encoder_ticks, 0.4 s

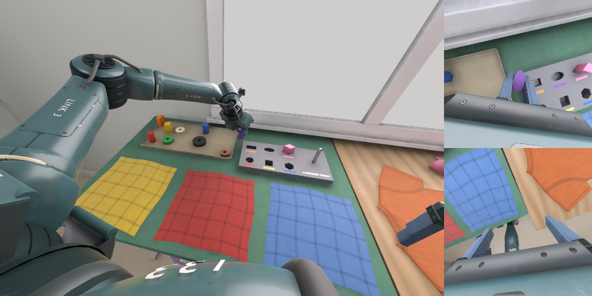R joints 106 69 -89 131 -76 98 -117, 328 -257 965, 0 0 -100, 0 -100 0, 110. L joints 101 34 -116 80 -94 46 34, 640 186 864, 47 -14 -87, -28 -96 -1, 21. Torso joints 317. Base. Head 24 41. Camera 106 35 1253, 69 31 -66, 41 -91 0
3250,2833,1030,3535,1186,3161,713,110,3193,2437,727,2953,979,2576,2429,21,317,0,0,2048,2323,2517

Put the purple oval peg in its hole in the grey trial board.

3250,2833,1030,3535,1186,3161,713,110,3149,2443,791,2914,1093,2572,2122,0,317,0,0,2048,2322,2517
